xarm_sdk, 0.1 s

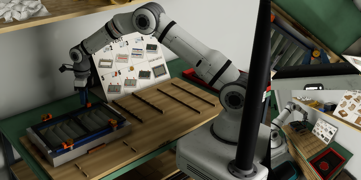R 684 221 102, 1 0 -100, 66 -75 0, 30. Camera -490 947 886, 66 -58 -48, -66 -75 -1
arm.set_servo_cartesian([683.9, 221.4, 102.3, 179.8, -0.4, 41.4])
arm.set_gripper_position(235)

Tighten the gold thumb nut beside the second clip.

arm.set_servo_cartesian([684.2, 221.5, 102.3, 179.9, -0.2, 41.3])
arm.set_gripper_position(2)
